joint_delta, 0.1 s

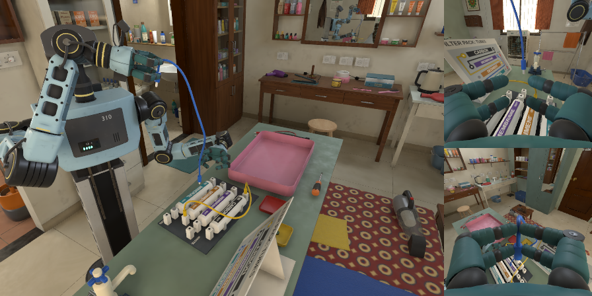R joints 90 -2 -32 100 62 -83 113, 408 143 612, 41 86 -30, 91 -43 1, 1, tips 19 -8 109, 19 9 108, -19 12 108, -19 -12 108. L joints -16 6 51 117 109 -97 21, 356 319 209, 59 -80 -1, -80 -59 1, 24, tips 19 20 109, 19 -20 109, -19 -20 109, -19 20 109. Torso joints 710. Base. Camera 1044 -182 764, -68 55 -49, 64 77 -1

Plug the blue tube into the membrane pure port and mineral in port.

R500500500501500500500499t500506496i500491493m500491495r500508495 L481450453613413579562499t500500500i500500500m500500500r500500500 B500500500
